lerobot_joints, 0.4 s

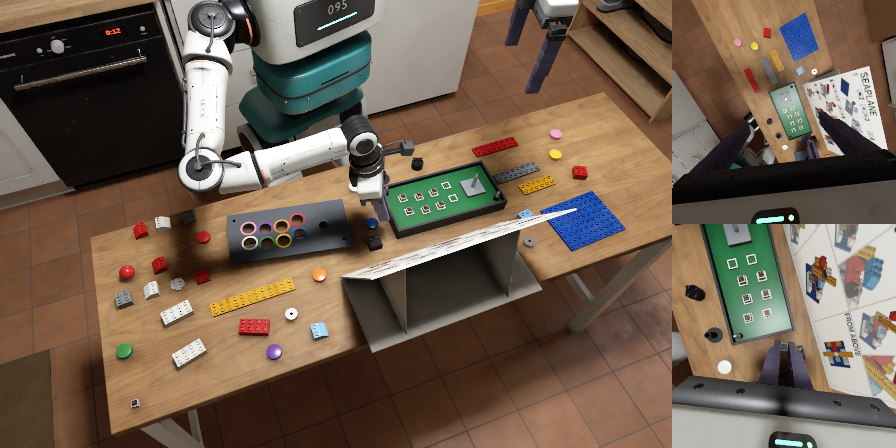R joints 67 35 -78 112 -114 82 23, 436 -72 84, 16 19 -97, 77 -63 0, 13. L joints 141 27 -124 76 -47 96 -82, 480 199 413, 0 0 -100, 86 -50 0, 128. Torso joints 388. Base. Camera 928 -543 1046, -46 31 -83, 57 82 -1
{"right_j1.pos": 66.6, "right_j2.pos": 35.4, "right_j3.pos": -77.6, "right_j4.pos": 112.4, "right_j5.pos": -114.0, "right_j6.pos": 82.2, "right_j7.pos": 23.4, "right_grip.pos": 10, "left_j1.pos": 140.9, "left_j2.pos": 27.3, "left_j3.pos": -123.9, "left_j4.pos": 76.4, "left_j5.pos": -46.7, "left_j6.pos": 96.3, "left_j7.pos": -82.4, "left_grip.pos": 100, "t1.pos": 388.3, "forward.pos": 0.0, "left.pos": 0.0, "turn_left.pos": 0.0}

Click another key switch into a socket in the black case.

{"right_j1.pos": 69.8, "right_j2.pos": 16.3, "right_j3.pos": -79.4, "right_j4.pos": 94.8, "right_j5.pos": -111.7, "right_j6.pos": 81.2, "right_j7.pos": 10.3, "right_grip.pos": 0, "left_j1.pos": 140.9, "left_j2.pos": 27.4, "left_j3.pos": -123.9, "left_j4.pos": 76.4, "left_j5.pos": -46.6, "left_j6.pos": 96.3, "left_j7.pos": -82.4, "left_grip.pos": 100, "t1.pos": 388.4, "forward.pos": -0.2, "left.pos": 0.0, "turn_left.pos": 0.0}
